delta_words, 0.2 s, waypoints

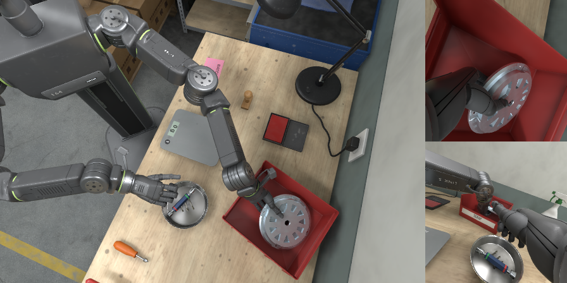R -159 722 139, 47 85 22, 80 -31 -51, 0, tips 54 80 67, 19 55 81, 4 56 85, -10 53 80, -26 48 70. L 160 789 57, 58 27 -77, -12 -91 -41, 10, tips 19 -28 104, 16 -53 104, 4 -50 103, -10 -46 101, -23 -51 92. Camera 845, -5 94 35, 100 5 0

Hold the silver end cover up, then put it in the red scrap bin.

R right 0t499501500i500500500m500500500r500500500l500500500 L up 1 tipaway 0 close 10t498462477i501526486m501516491r500499500l500500500
